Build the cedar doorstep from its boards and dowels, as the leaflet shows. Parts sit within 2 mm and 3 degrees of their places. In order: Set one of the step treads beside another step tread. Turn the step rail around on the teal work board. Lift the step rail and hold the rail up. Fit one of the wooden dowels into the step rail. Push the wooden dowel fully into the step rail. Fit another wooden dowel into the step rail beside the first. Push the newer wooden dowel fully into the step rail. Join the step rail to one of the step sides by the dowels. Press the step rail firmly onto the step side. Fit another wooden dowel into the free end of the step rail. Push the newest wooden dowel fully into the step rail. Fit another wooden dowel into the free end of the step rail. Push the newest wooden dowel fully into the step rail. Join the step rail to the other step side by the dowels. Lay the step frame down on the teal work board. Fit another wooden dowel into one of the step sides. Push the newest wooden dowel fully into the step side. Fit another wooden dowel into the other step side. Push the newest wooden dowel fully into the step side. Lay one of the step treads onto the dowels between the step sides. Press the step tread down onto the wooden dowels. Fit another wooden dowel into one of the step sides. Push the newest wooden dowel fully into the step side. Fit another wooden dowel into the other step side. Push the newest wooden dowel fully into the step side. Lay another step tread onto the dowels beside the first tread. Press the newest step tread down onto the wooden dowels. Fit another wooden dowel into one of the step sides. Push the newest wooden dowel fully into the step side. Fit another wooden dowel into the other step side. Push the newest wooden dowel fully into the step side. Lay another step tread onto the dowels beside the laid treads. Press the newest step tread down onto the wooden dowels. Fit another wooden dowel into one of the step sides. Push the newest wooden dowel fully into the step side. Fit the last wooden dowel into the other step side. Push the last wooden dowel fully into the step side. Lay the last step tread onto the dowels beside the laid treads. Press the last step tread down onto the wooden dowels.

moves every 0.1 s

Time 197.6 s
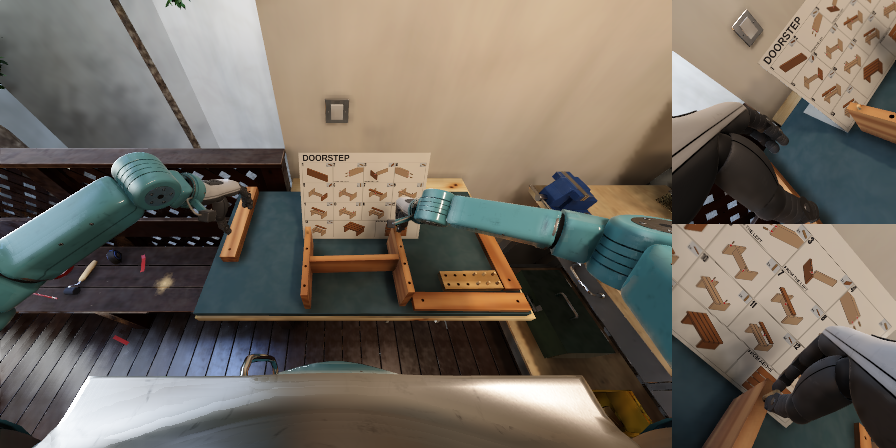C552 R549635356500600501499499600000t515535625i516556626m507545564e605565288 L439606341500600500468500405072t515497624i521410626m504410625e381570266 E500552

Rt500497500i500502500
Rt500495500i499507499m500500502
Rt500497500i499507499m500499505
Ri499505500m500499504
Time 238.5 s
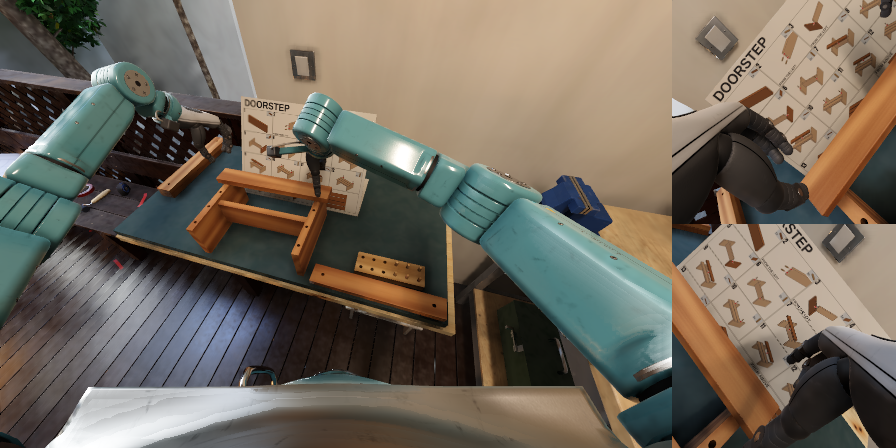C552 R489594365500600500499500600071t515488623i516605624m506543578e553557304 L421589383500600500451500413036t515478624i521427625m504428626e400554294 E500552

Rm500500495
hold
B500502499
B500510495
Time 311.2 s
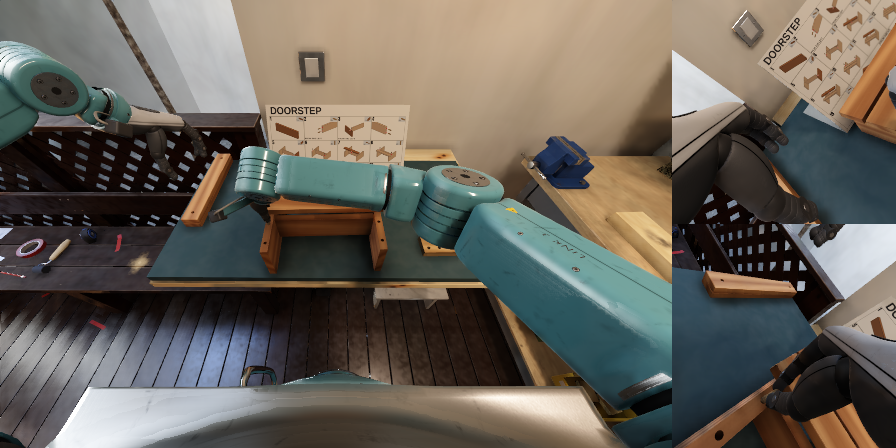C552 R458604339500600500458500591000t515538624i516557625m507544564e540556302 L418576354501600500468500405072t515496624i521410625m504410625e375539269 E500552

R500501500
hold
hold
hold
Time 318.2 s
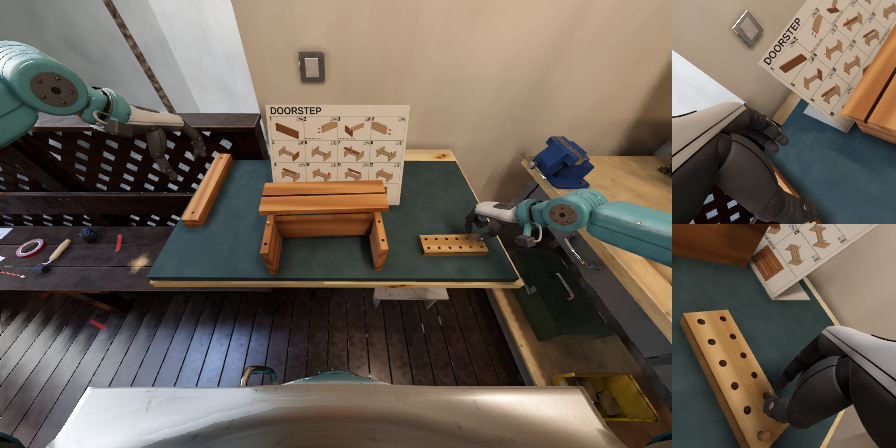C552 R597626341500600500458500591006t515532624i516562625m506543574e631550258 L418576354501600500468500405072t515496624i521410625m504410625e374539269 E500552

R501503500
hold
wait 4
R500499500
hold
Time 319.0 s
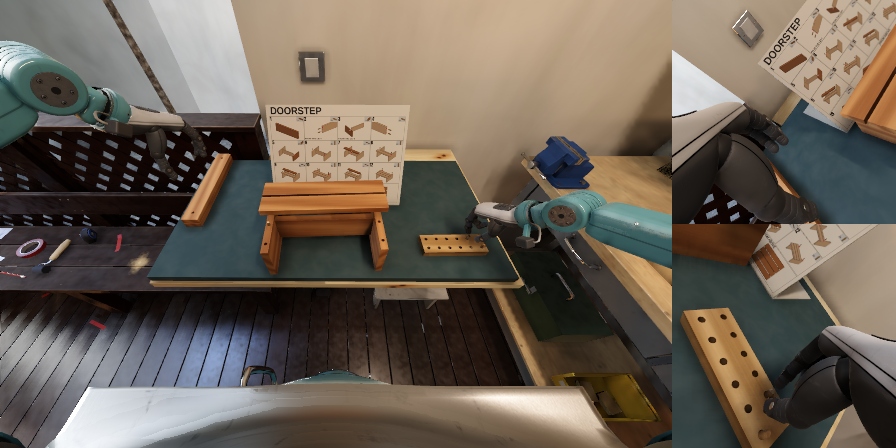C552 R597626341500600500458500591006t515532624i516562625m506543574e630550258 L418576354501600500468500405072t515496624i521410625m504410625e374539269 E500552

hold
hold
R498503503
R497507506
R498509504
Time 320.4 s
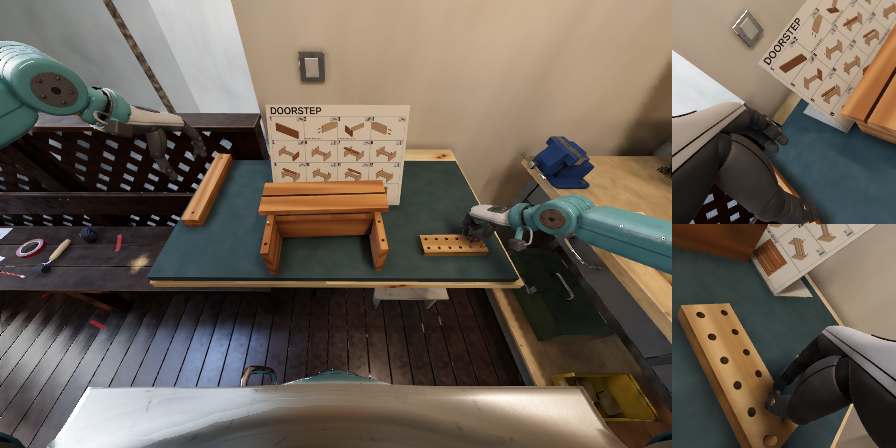C552 R596630343500600501458499591000t515536624i516557626m506543574e629552260 L418576354501600500468500405072t515496624i521410625m504410625e374539269 E500552

Rt500502500
Rt501503499i501496499
Rt501507497i501493497m500500497
Ri501494497
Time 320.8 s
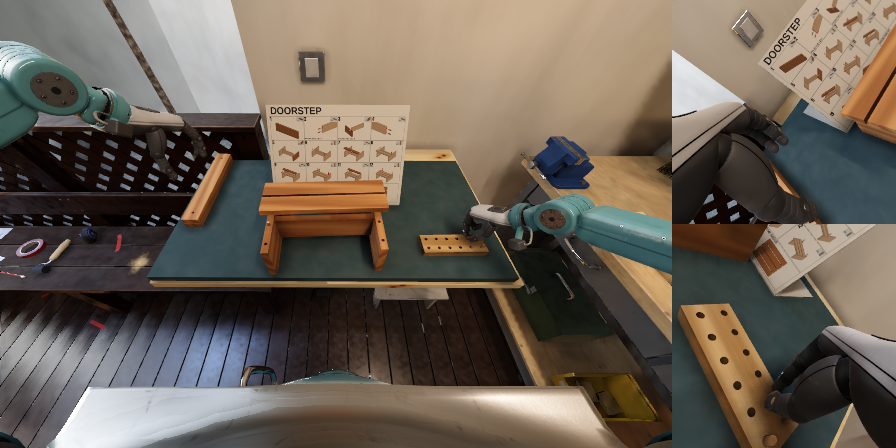C552 R596630343500600501458499591000t515536624i516555626m506543574e629552260 L418576354501600500468500405072t515496624i521410625m504410625e374539269 E500552

Rt501509498i501492498m500500497
Rm500500497
Ri501492498m500500497
Ri501492497m500500497
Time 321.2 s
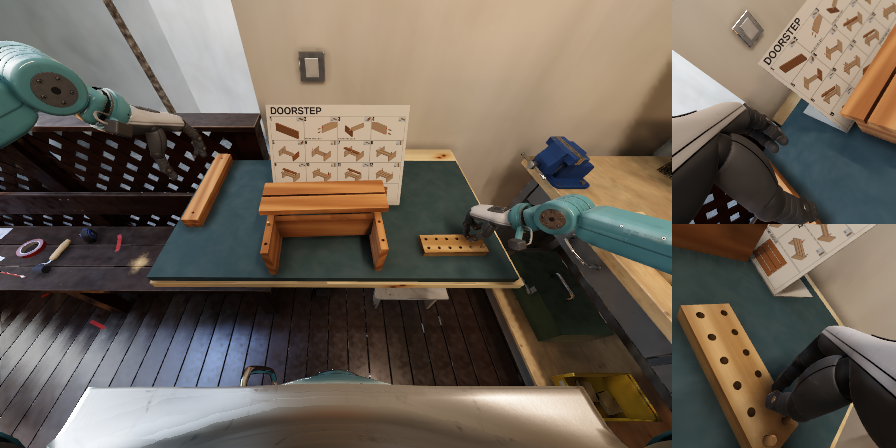C552 R596630343500600501458499591000t515537625i516555626m506544569e629552260 L418576354501600500468500405072t515496624i521410625m504410625e375539269 E500552

R500500500
R500496500m500500497
R500492500
R500491500
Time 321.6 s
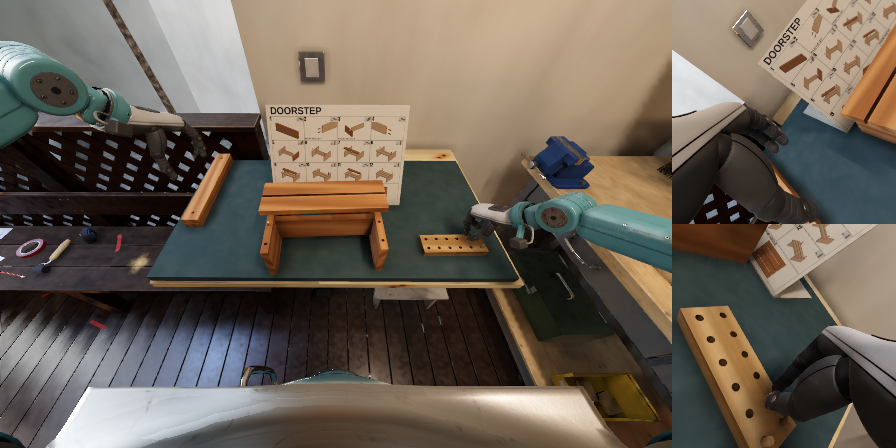C552 R596628343500600501458499591000t515537625i516555626m506544566e630552259 L418576354501600500468500405072t515496624i521410625m504410625e374539269 E500552

R501491500m500501498
R500489500
R499486500
R496477500
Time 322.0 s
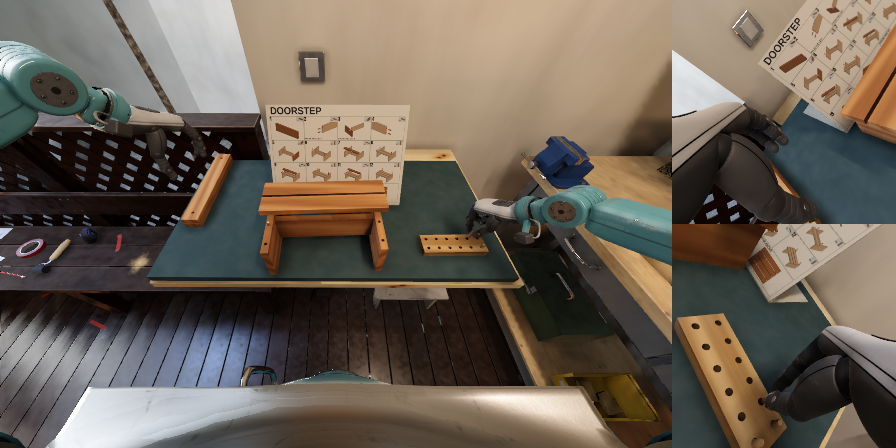C552 R596623343500600501458499591000t515537625i516555626m506545565e630550258 L418576354501600500468500405072t515496624i521410625m504410625e374539269 E500552

R491468500
R482459500
R473453500
R467453500
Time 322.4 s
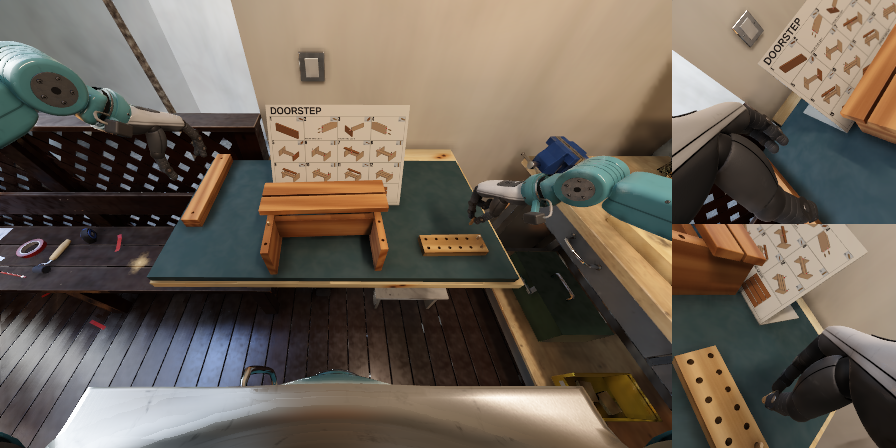C552 R589606343500600501458499591000t515537625i516555626m506545565e631546257 L418576354500600500468500405072t515496624i521410625m504410625e374539269 E500552

R462458500e495490515
R454471500
R447485499
R442498499
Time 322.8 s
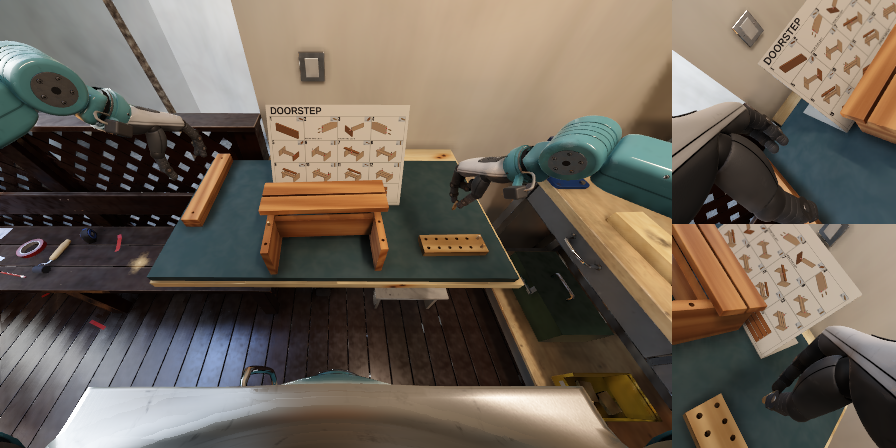C552 R569594342500600501458500591000t515537625i516555626m506545565e628544266 L418576354500600500468500405072t515496624i521410625m504410625e374539269 E500552

R439504500
R439508499
R442508499e470508536
R451508499
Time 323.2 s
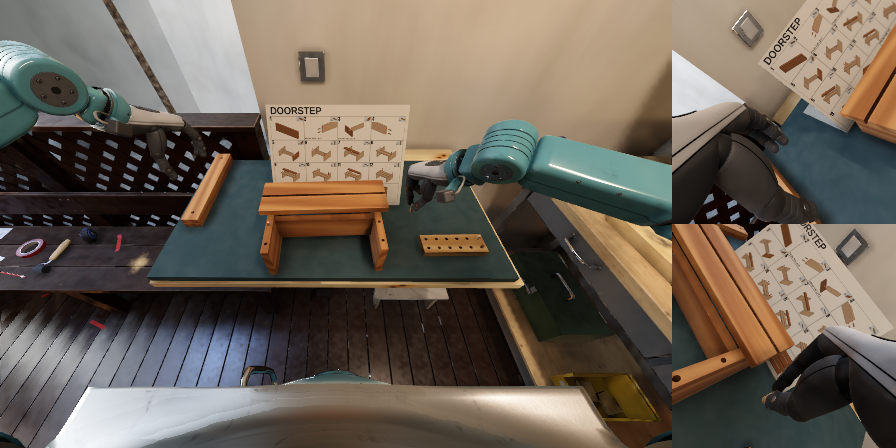C552 R544596342500600500458500591000t515537625i516555626m506545565e617548281 L418576354500600500468500405072t515496624i521410625m504410625e375539269 E500552

R462509500
R475512500
R486513499
R494509499
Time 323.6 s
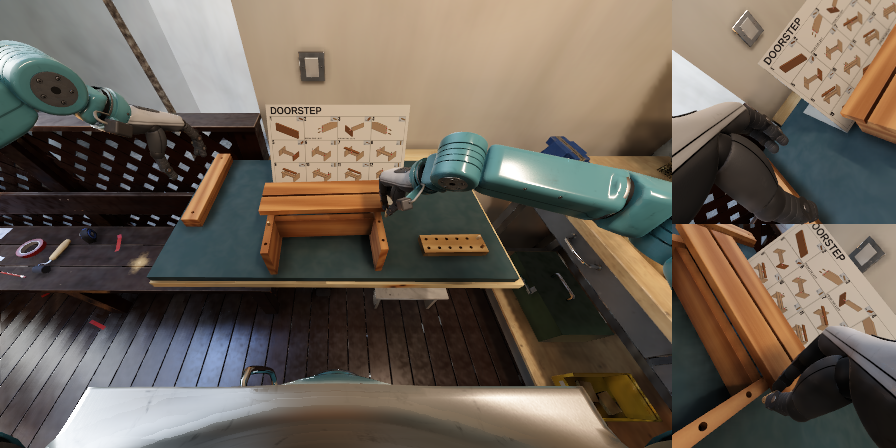C552 R532601342500600500458500591000t515537625i516555626m506545565e609552288 L418575354500600500468500405072t515496624i521410625m504410625e375539269 E500552

hold
hold
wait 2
R497501498
R494502497
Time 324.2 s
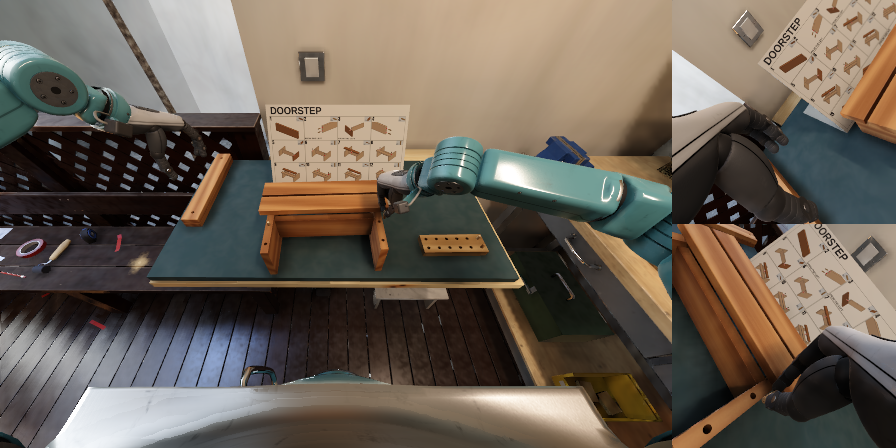C552 R531601342500600501458499591000t515537625i516555626m506545565e608552289 L418575354501600500468500405072t515496624i521410625m504410625e374539269 E500552

R493502497
R494502497
R497503498
R499503500
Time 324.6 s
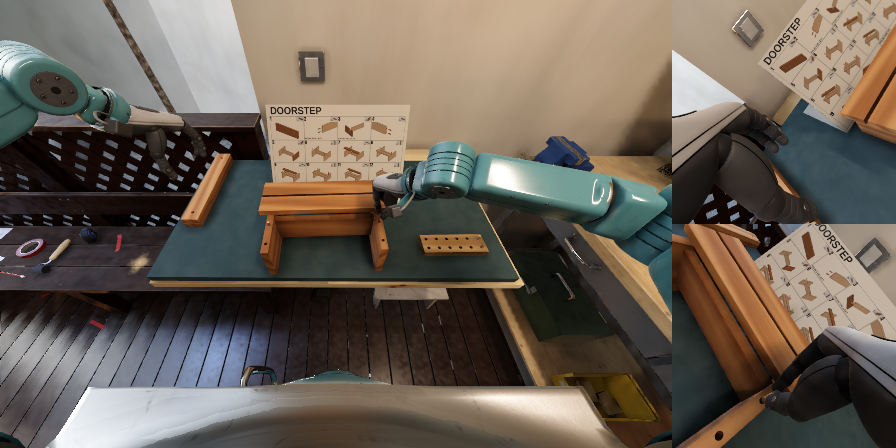C552 R528603341500600501458500591000t515537625i516555626m506545565e607553289 L418575354501600500468500405072t515496624i521410625m504410625e375539269 E500552

R500503501
R500504502
hold
hold
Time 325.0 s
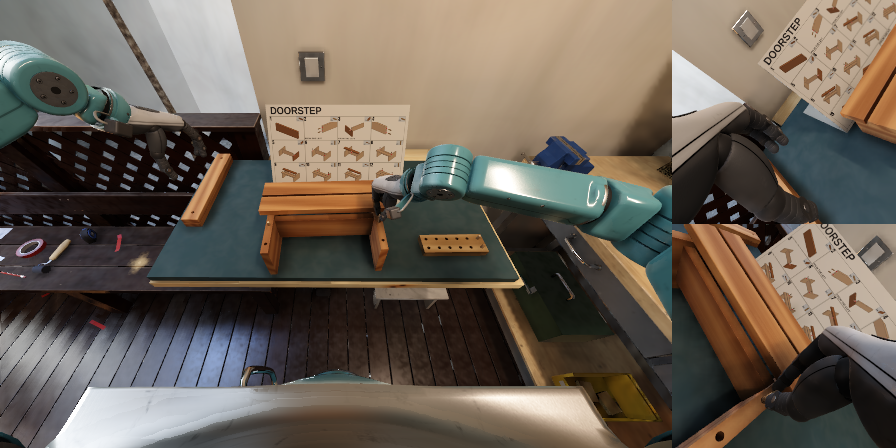C552 R528604341500600500458500591000t515537625i516555626m506545565e606554290 L418575354501600500468500405072t515496624i521410625m504410625e374539269 E500552

hold
hold
hold
R500500500
R501501499
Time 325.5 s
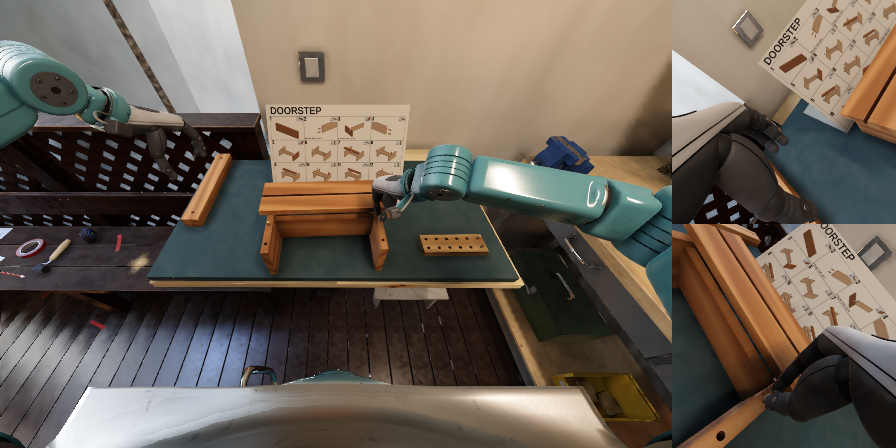C552 R528604341500600501458499591000t515537625i516555626m506545565e606554290 L418575354501600500468500405072t515496624i521410625m504410625e374539269 E500552

R501502499
Rt500506498i501494498m500500499
R500502499t500502499i500498499
Rt500499500i500501500m500500501
Rt500498500m500500501
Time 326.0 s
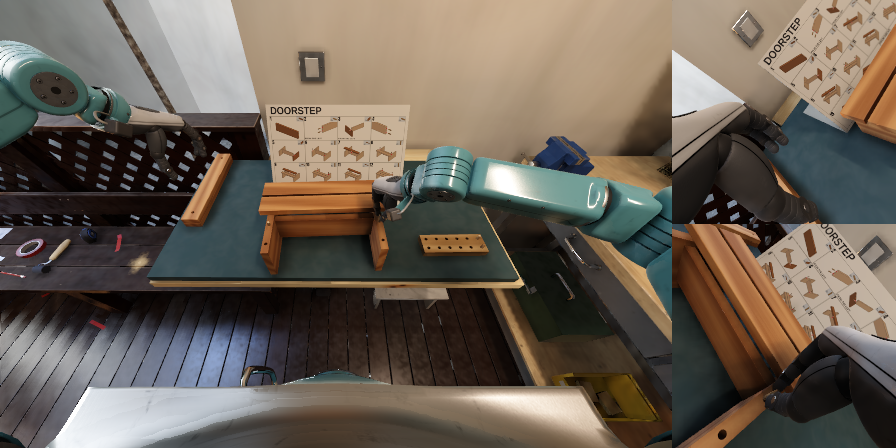C552 R528604341500600501458499591000t515537625i516557626m506545565e607554289 L418575354501600500468500405072t515496624i521410625m504410625e375539269 E500552

Rt500497500i500501500
R500501500t500497500i500502500
Rt500494500i499506499m500499501
Rt500496500i499506499m500500502
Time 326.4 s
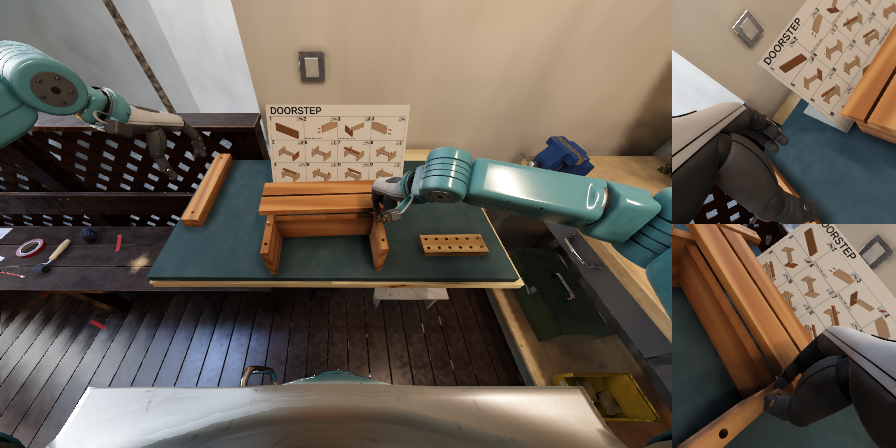C552 R529605341500600501458500591006t515532625i516560625m506544566e607554289 L418575354501600500468500405072t515496624i521410625m504410625e374539269 E500552

Rt500498500i499504500m500498505
Ri500501500
Rm500500503
Ri500499500m500500502
Rm500500502
R500499500m500499503
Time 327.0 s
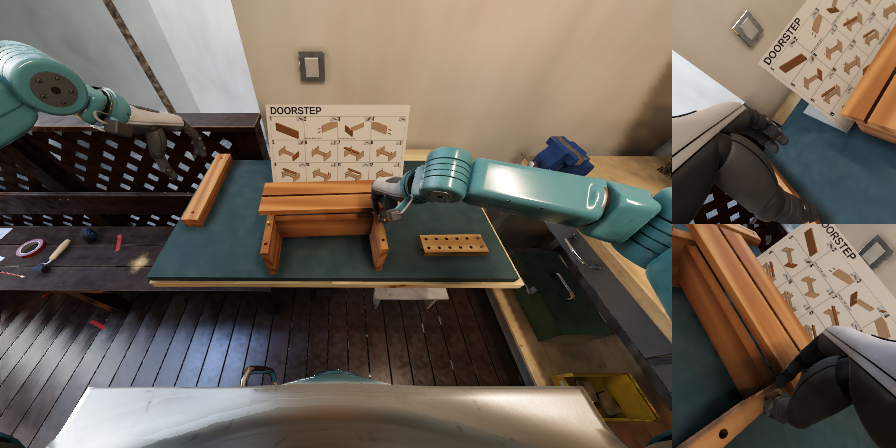C552 R528605341500600501458499591007t515531625i515563625m506543571e607554289 L418575354501600500468500405072t515496624i521410625m504410625e374539269 E500552

R501498500m500500502
R501493500m500500502
R501488498m500501502
R503490493
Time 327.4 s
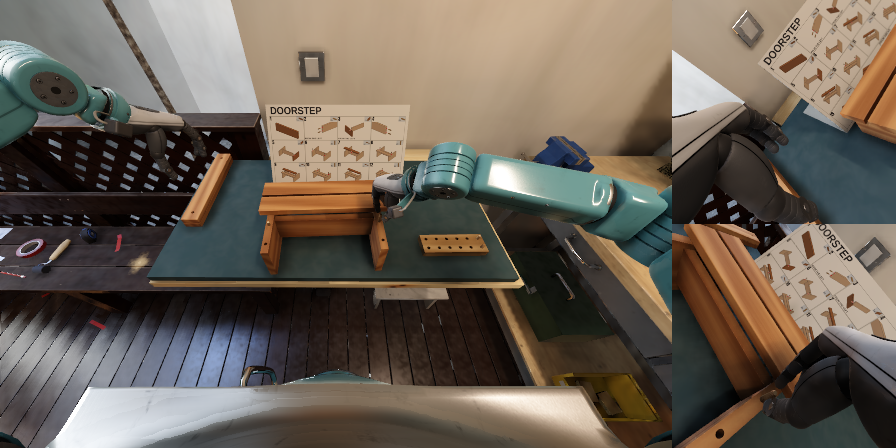C552 R529602340500600501458499591007t515531625i515563626m506543573e607553289 L418575354501600500468500405072t515496624i521410625m504410625e374539269 E500552

R506497488
R505504490
R503508495
R501512498e501501499
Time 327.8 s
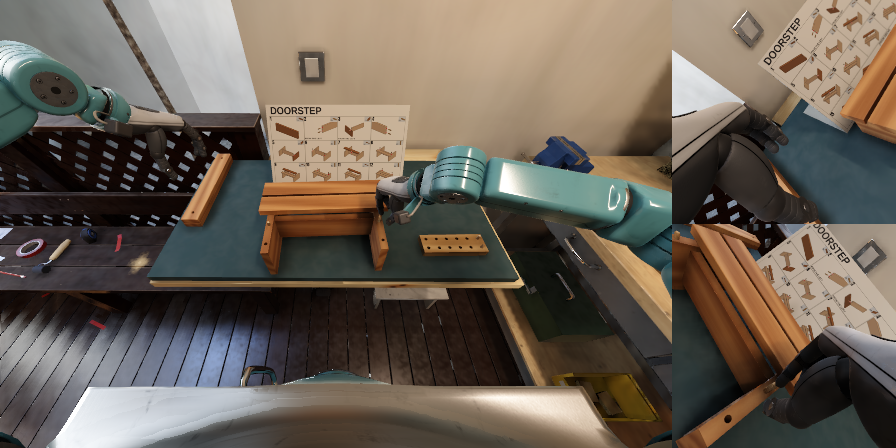C552 R530602337500600501458499591009t515531625i515565626m506544575e610553287 L418575354501600500468500405072t515496624i521410625m504410625e375539269 E500552

R501515498i500497499
R501517498i500497499
R502519498i500497500
R502521497i500497500
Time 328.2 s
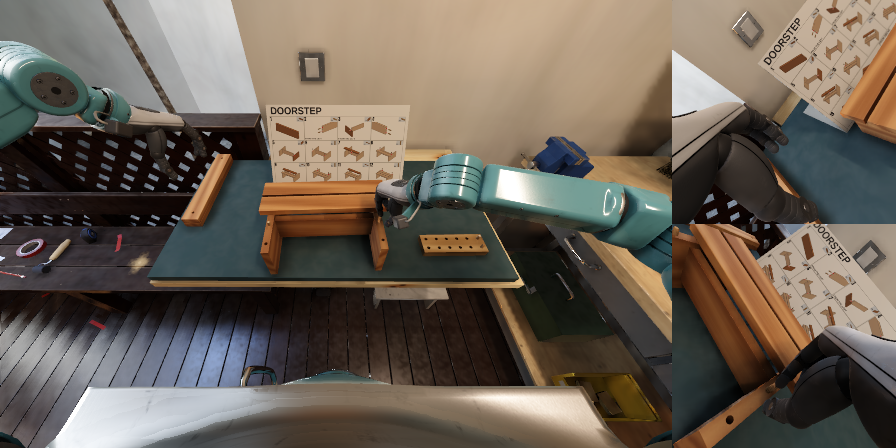C551 R530604338499600503458497591008t515531625i515563625m506544575e610554287 L418575354501600500468501405072t515496624i521410625m504410625e375539269 E500552

R502524496
R502526495
R502527495
R502526495i500500501
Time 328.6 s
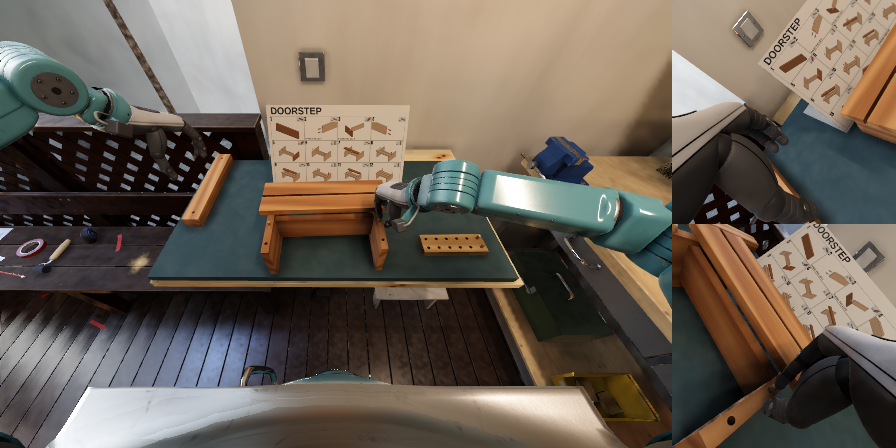C551 R530606339498600505458495590006t515531625i516561624m506544575e610555287 L418576354501600500468501405072t515496624i521410625m504410625e375539270 E500552

R503525494
hold
Ri499503502
hold
hold
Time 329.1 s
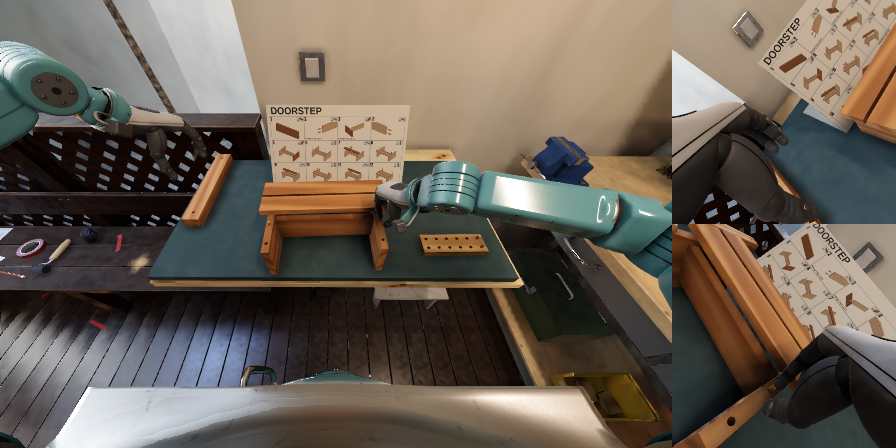C551 R530606339498600506458494590006t515531625i516560624m506544575e610556287 L418576354501600500468501405072t515496624i521410625m504410625e375539270 E500552

R503515494i499504502
R503504494
R502489496i499503502
R501475498
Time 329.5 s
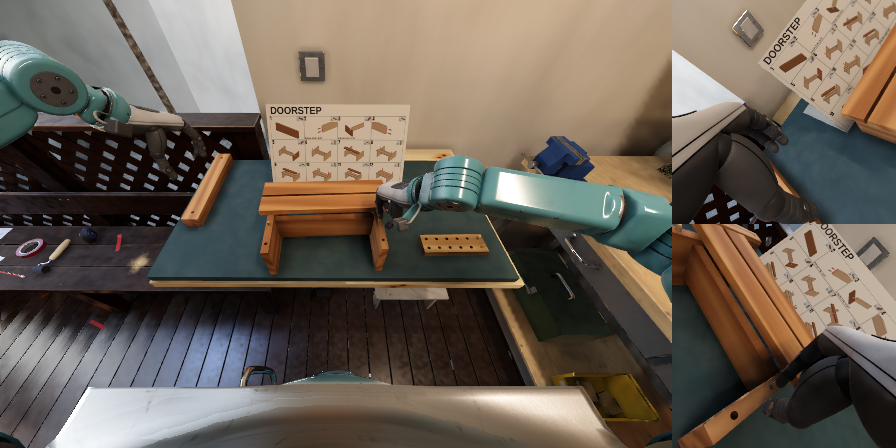C552 R531605337499600502458498591009t515531625i515565627m506544575e610554287 L418575354501600500468500405072t515496624i521410625m504410625e375539269 E500552

R500470499i500498500
R500477500i501497499
R500488501i501498498
hold
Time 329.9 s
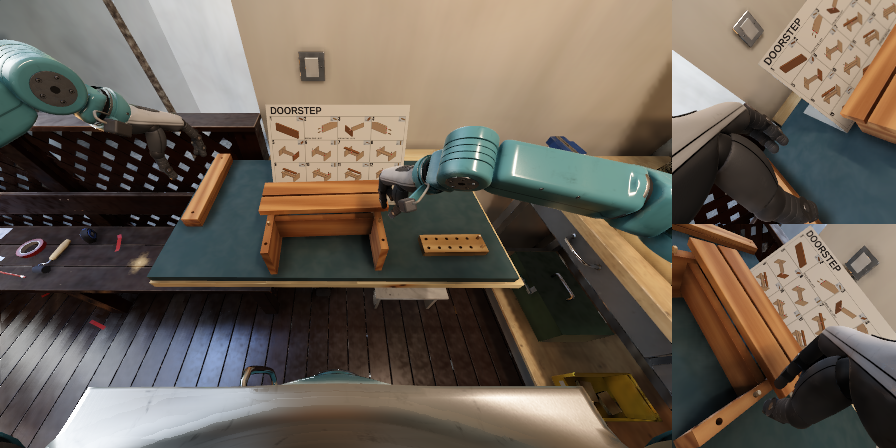C552 R531594337500600501458499591007t515531625i516562626m506544575e610550288 L418575354501600500468500405072t515496624i521410625m504410625e375539269 E500552

Ri500500499
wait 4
R500501500
hold
hold
hold
Rt500499500i500503501
Rt500490502i500513503m499501509
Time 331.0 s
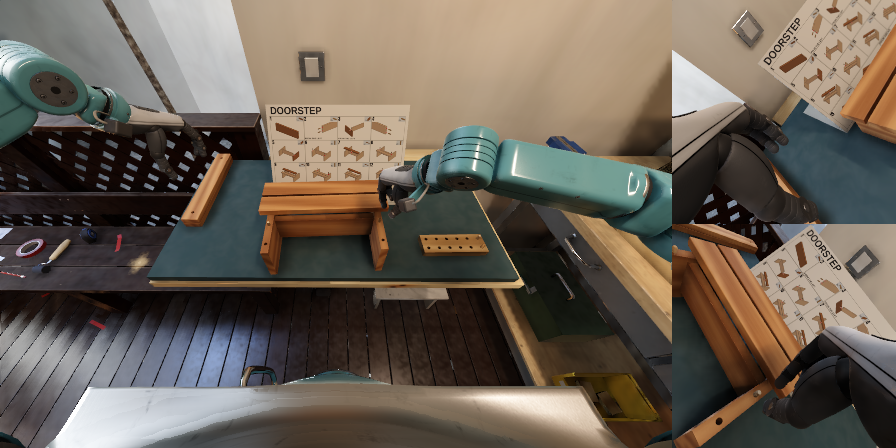C552 R531594337500600501458499591007t515531625i516562625m506544575e610550288 L418575354501600500468500405072t515496624i521410625m504410625e374539269 E500552

Rt500475502i500526502m498514534
Rt500464499i504535499m497537547
Rt500466497i504530497m498557539
Ri505519496m500544518
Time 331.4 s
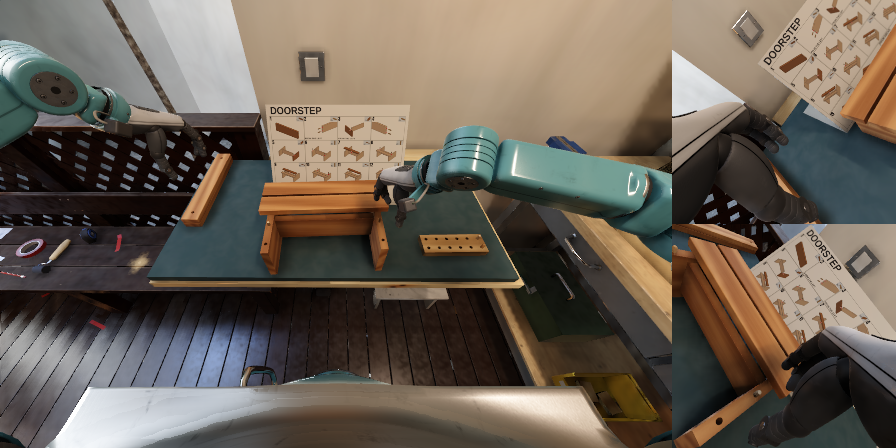C552 R531594337500600501458499591074t515498625i518598626m504576622e610550288 L418575354501600500468500405072t515496624i521410625m504410625e374539269 E500552

Rm501527503
Rm500513499
Rm500508500
hold
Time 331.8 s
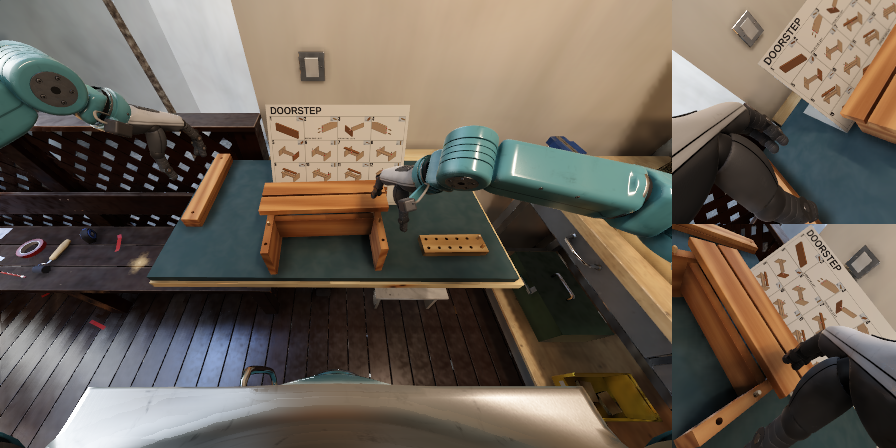C552 R531594337500600501458499591096t515488623i521602626m504605625e610550288 L418575354501600500468500405072t515496624i521410625m504410625e374539269 E500552

B500506494
B501517484
B502529474
B503539465
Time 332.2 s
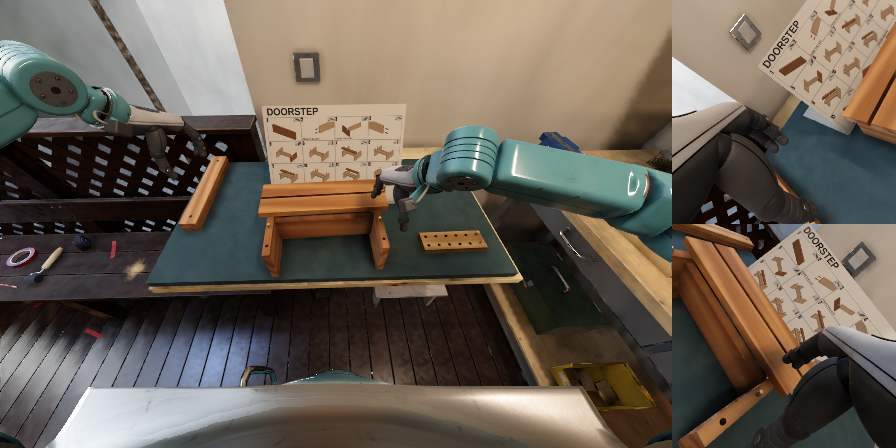C551 R530595337500600501458499591096t515488623i521602626m504606626e608550287 L418575354500600500468500405072t515496624i521410625m504410625e372539271 E500552

B504547457
B505554451
B505560446
B506563442
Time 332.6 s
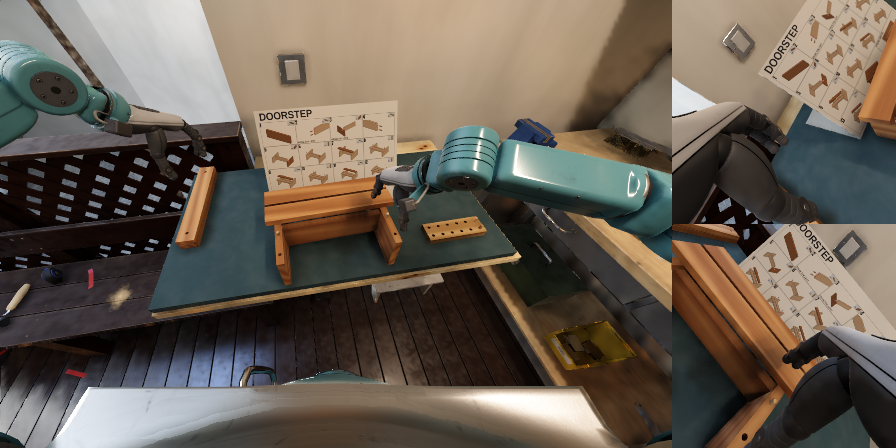C552 R531594337500600501458499591096t515488623i521602626m504606626e607550286 L418575354500600500468500405072t515496624i521410625m504410625e372539272 E500552

B506564440
B506564441
B506562443
B506558447
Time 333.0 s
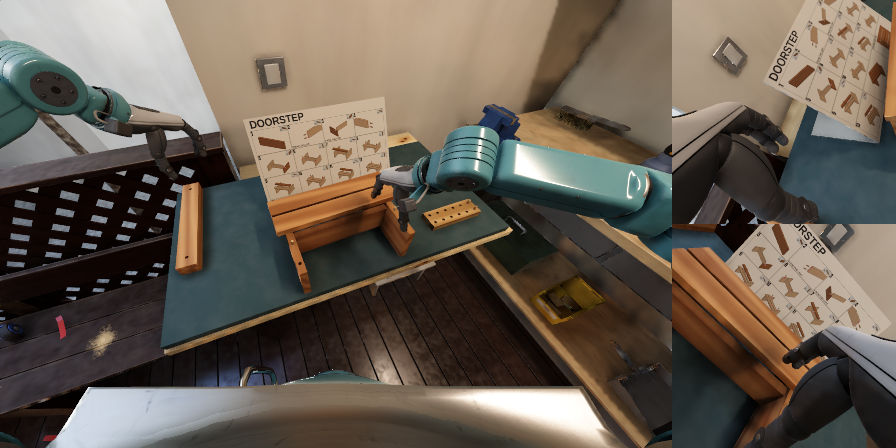C552 R531594337500600501458499591096t515488623i521602626m504606626e608550286 L418575354500600500468500405072t515496624i521410625m504410625e372539272 E500552

B505551453
B504543460
B503534468
B501524478
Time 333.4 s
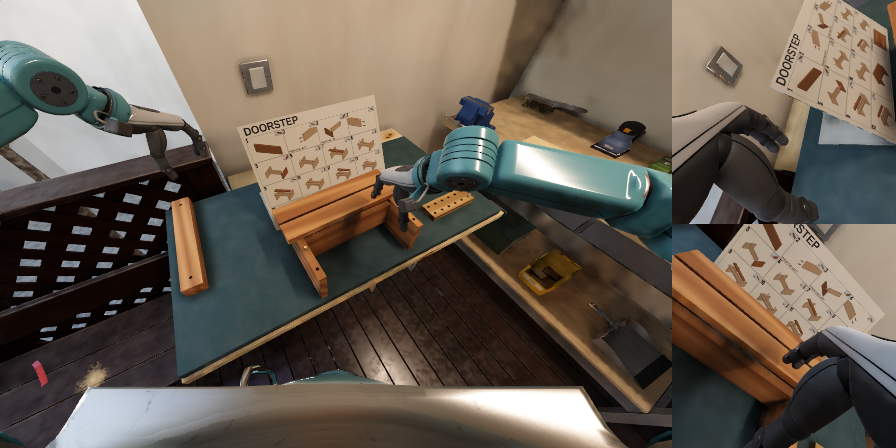C552 R531594337500600501458499591096t515488623i521602626m504606626e610550288 L418576354501600500468500405072t515496624i521410625m504410625e375539269 E500552

B500513488
hold
hold
hold
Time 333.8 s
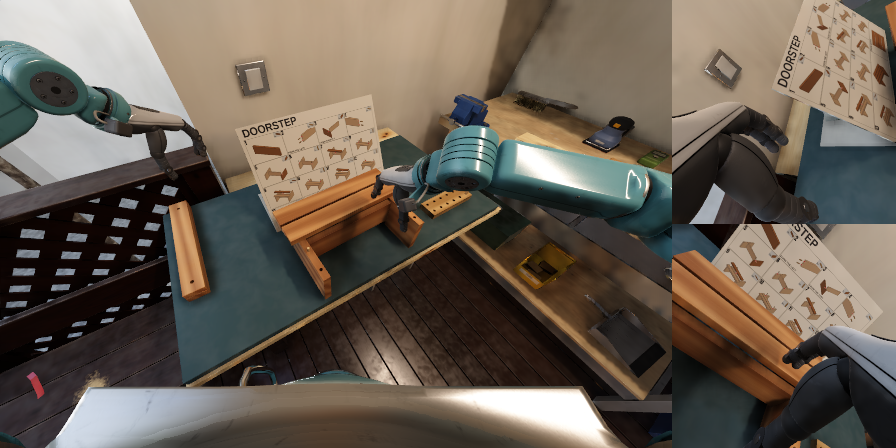C552 R531595337500600501458499591096t515488623i521602626m504606626e610550288 L418575354500600500468500405072t515496624i521410625m504410625e374539269 E500552

hold
hold
hold
hold
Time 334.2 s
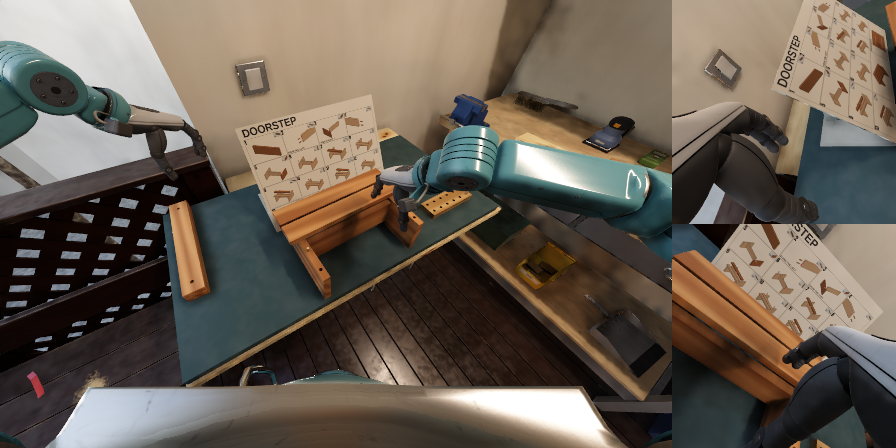C552 R531594337500600501458499591096t515488623i521602626m504606626e610550288 L418575354501600500468500405072t515496624i521410625m504410625e375539269 E500552

L495504498500504500500t500497500i500502500m500502500
L488508496500510500500t501495500
L480513494500516500500t501486500i500508500m500505500
L476517492500521500500t500497500i500502500m500501500
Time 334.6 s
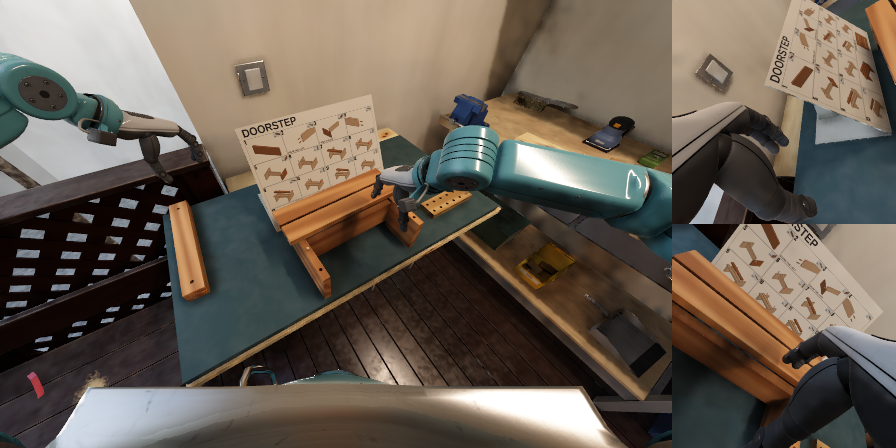C552 R531594337500600501458499591096t515488623i521602626m504606626e610550288 L413579353500600500456500410064t515491624i521413625m504412625e373540266 E500552

L471521490500525500500t500503500m500501500
L469524489500527500500i500497500
L469526489500526501500
L471530490500524501500
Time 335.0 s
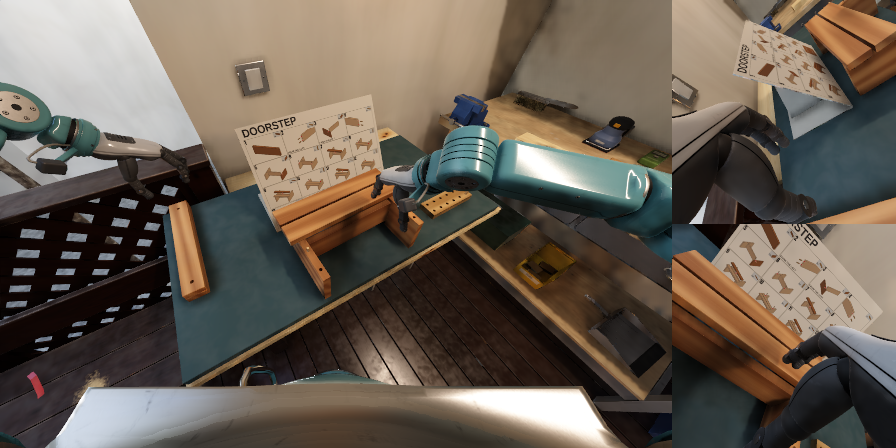C552 R531594337500600501458499591096t515488623i521602626m504606626e610550288 L400589348500600500426500433065t515493624i521413626m504413625e372544264 E500552

L476541492500519501500
L481550493500514500500
L488552495500508500500
L493547498e506514505
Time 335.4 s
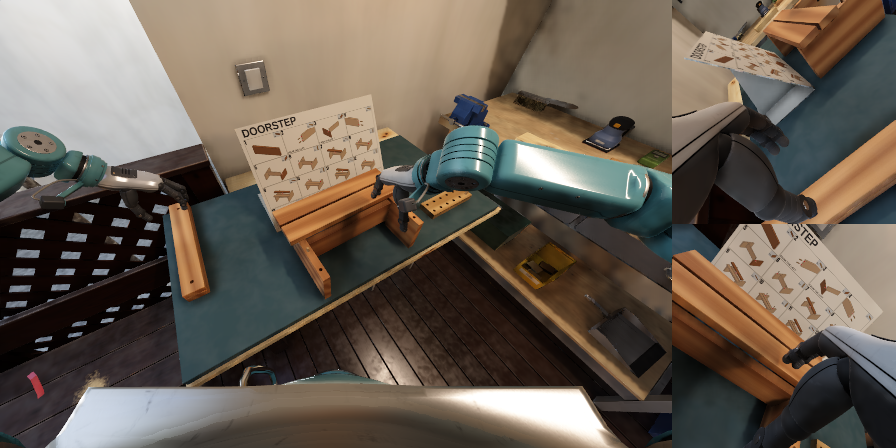C552 R531595337500600501458499591096t515488623i521602626m504606626e610550288 L392608345501600500413501450066t515494624i521413626m504413625e375551266 E500552

L496535499
L498523499
L499512499
hold
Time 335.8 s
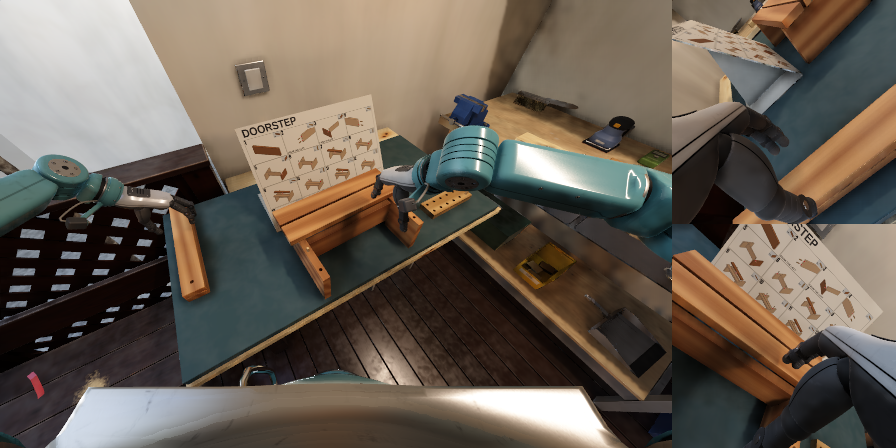C552 R531595337500600501458499591096t515488623i521602626m504606626e610550288 L391620345501600500413500450066t515494624i521413626m504413625e376555268 E500552

hold
hold
L499508501500500501500
L498517501
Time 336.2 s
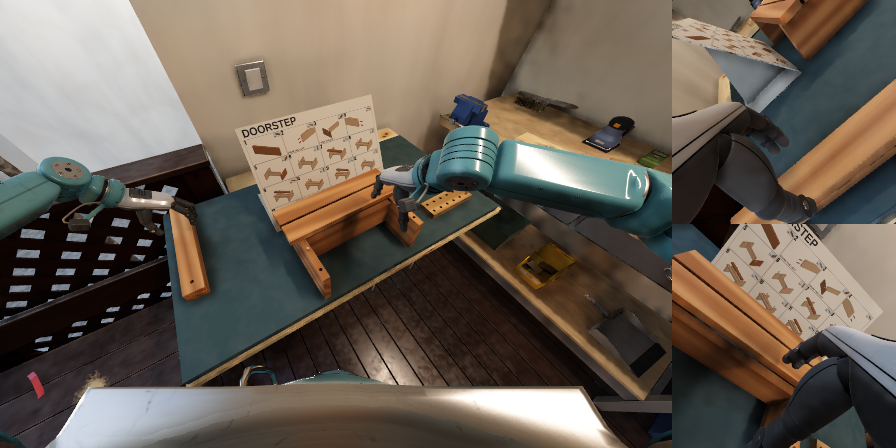C552 R531595337500600501458499591096t515488623i521602626m504606626e610550288 L390621345500600500413500450066t515494624i521413626m504413625e376555268 E500552

L499520501
L499518501
L500515500
L500513499501500501500
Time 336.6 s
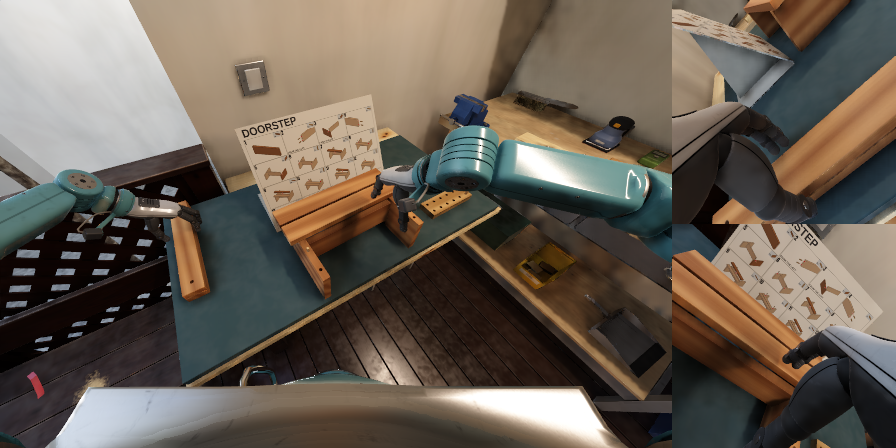C552 R531595337500600501458499591096t515488623i521602626m504606626e610550288 L390629345500600500413500450066t515494624i521413626m504413625e379559270 E500552

L500508500
hold
hold
hold
Lt500494500i500505500m500506500
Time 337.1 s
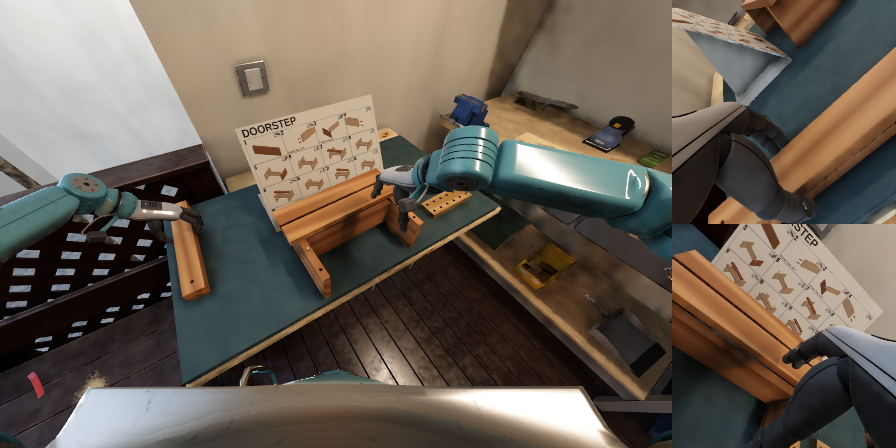C552 R531595337500600501458499591096t515488623i521602626m504606626e610550288 L390630345499600501413499450066t515493624i521413626m504413625e379560270 E500552

Lt500488500i500511500m500511500
Lt500487500i500511500m500512500
Lt500489500i500512500m500512500
Lt500497500i500502500m500501500
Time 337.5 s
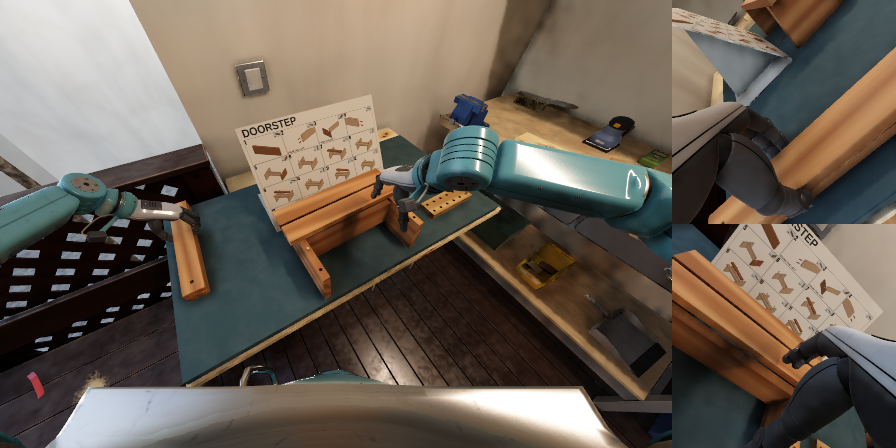C552 R531595337500600501458499591096t515488623i521602626m504606626e610550288 L390630345499600501413499450048t515486625i521423626m504423626e379560270 E500552

Lt501486498i500508499m500503499
Lt502474494i500514497m501505498
Lt502471493i500517496m501508498
Lt502470492i499520495m500512497
Li499521495m500512497
hold
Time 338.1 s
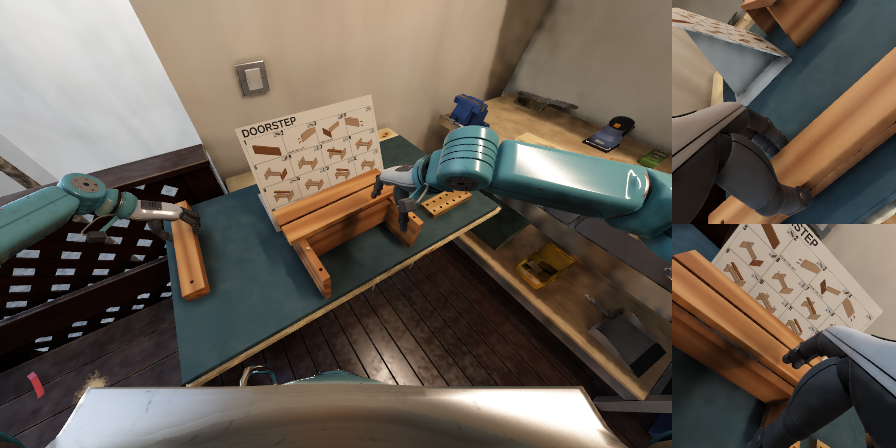C552 R531595337500600501458499591096t515488623i521602626m504606626e610550288 L390631345499600501413499450046t515484624i521423625m504422625e379560270 E500552

hold
L500490500
L500480500
L500470500
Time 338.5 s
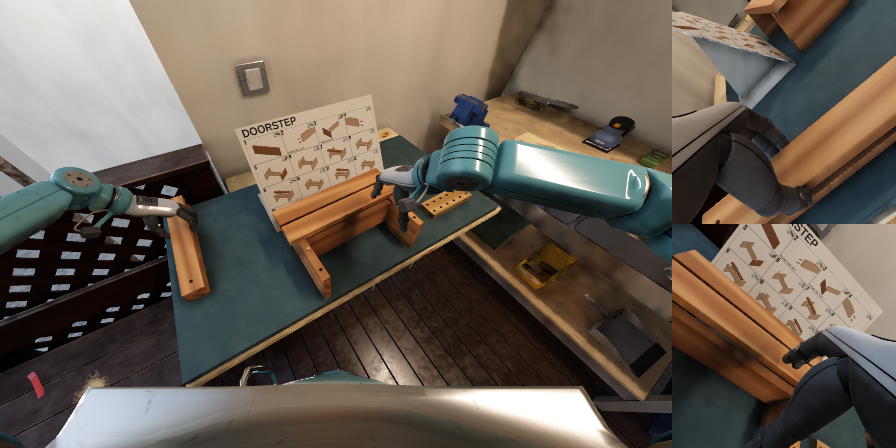C552 R531595337500600501458500591096t515488623i521602626m504606626e610550288 L390627345499600501413499450046t515484624i521423625m504423625e378558269 E500552

L500462500
L500454500
L500448501e492477496
L500449500
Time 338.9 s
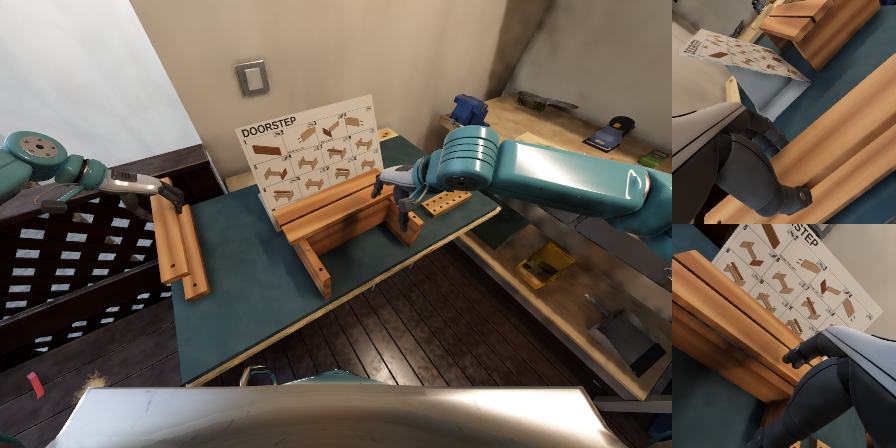C552 R531594337500600501458500591096t515488623i521602626m504606626e610550288 L390608345499600501413499450046t515484624i521423625m504423625e374550266 E500552

L500455500
L500466500
L500477500
L500489500
